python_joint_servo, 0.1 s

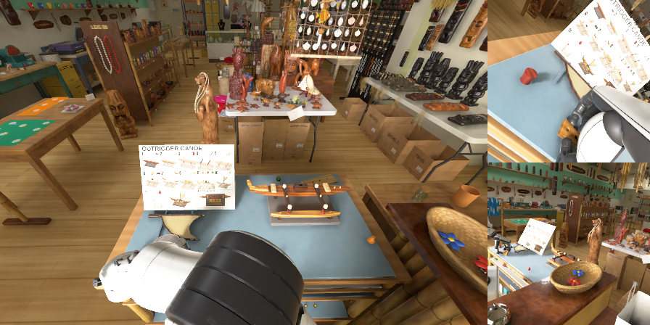R joints -86 31 107 -70 54 87, 228 554 10, 7 -16 -98, 92 40 1, 13, tips 24 43 154, 25 92 155, 9 62 102, -14 57 92, -30 56 83. Torso joints 519. Base. Camera 19 192 757, 72 30 -62, 38 -92 0
arm.servo_j([-1.503, 0.548, 1.862, -1.229, 0.948, 1.513])
arm.gripper.move(0.013)
arm.move_thumb(0.024, 0.043, 0.154)
arm.move_index(0.025, 0.092, 0.155)
arm.move_middle(0.009, 0.062, 0.102)
arm.move_ring(-0.014, 0.057, 0.092)
arm.move_little(-0.030, 0.056, 0.083)
torso.move(0.519)
base.move(0.000, 0.000, 0.000)

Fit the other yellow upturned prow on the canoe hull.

arm.servo_j([-1.502, 0.534, 1.864, -1.217, 0.955, 1.488])
arm.gripper.move(0.000)
arm.move_thumb(0.025, 0.054, 0.149)
arm.move_index(0.026, 0.080, 0.151)
arm.move_middle(0.009, 0.062, 0.097)
arm.move_ring(-0.014, 0.057, 0.087)
arm.move_little(-0.029, 0.057, 0.079)
